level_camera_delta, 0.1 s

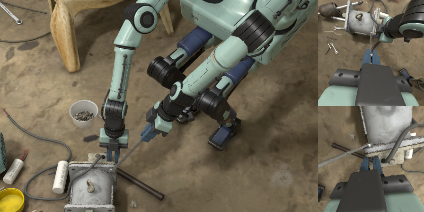R -82 1516 1086, -4 98 -20, -100 -5 -1, 15. L 28 1333 1049, -46 89 -2, -3 1 100, 7. Camera 1671, 4 75 66, 100 -5 0

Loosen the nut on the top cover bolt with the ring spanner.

R499504499500499501501 L492495501502501500493
